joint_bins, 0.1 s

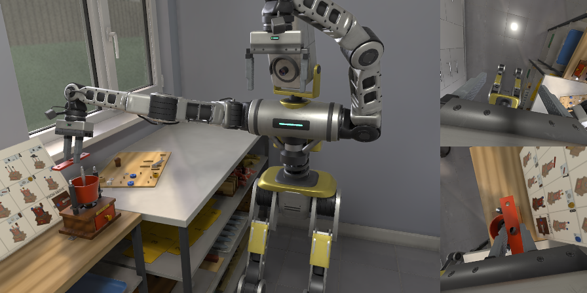R joints 107 22 84 64 96 95 -86, 410 -636 232, 34 1 -94, 2 -100 0, 27. L joints 147 -3 -116 43 -32 115 -134, 404 13 485, 0 0 -100, 0 -100 0, 110. Torso joints 359. Base. Camera 1202 189 624, -88 -35 -33, -36 93 -3

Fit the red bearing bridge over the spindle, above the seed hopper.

127 123 128 136 128 128 126 0 128 128 128 128 128 128 128 255 128 128 128 128
